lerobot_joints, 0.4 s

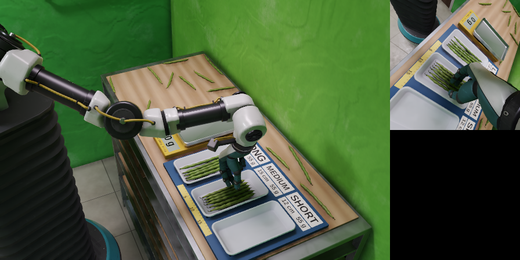R joints 40 50 45 48 -100 -104, 371 -648 85, -14 -38 -92, 26 88 -40, 17, tips 15 31 125, 24 63 125, 6 62 125, -10 41 65, -22 39 58. Torso joints 428. Base. Camera -278 -1133 966, 54 54 -65, 70 -71 0
{"j1.pos": 40.1, "j2.pos": 49.8, "j3.pos": 44.9, "j4.pos": 48.5, "j5.pos": -100.4, "j6.pos": -103.9, "grip.pos": 17, "thumb_x.pos": 14.8, "thumb_y.pos": 31.0, "thumb_z.pos": 124.6, "index_x.pos": 23.5, "index_y.pos": 62.9, "index_z.pos": 125.5, "middle_x.pos": 6.4, "middle_y.pos": 62.4, "middle_z.pos": 125.1, "ring_x.pos": -10.3, "ring_y.pos": 40.9, "ring_z.pos": 64.5, "little_x.pos": -21.9, "little_y.pos": 39.1, "little_z.pos": 58.4, "t1.pos": 427.7, "forward.pos": 0.0, "left.pos": 0.0, "turn_left.pos": 0.0}

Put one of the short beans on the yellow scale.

{"j1.pos": 39.1, "j2.pos": 51.9, "j3.pos": 50.0, "j4.pos": 51.3, "j5.pos": -104.1, "j6.pos": -100.8, "grip.pos": 17, "thumb_x.pos": 14.8, "thumb_y.pos": 31.2, "thumb_z.pos": 124.6, "index_x.pos": 23.6, "index_y.pos": 61.9, "index_z.pos": 125.4, "middle_x.pos": 6.4, "middle_y.pos": 62.7, "middle_z.pos": 124.9, "ring_x.pos": -10.3, "ring_y.pos": 39.9, "ring_z.pos": 65.5, "little_x.pos": -21.7, "little_y.pos": 39.2, "little_z.pos": 59.3, "t1.pos": 427.7, "forward.pos": 0.0, "left.pos": 0.1, "turn_left.pos": 0.0}
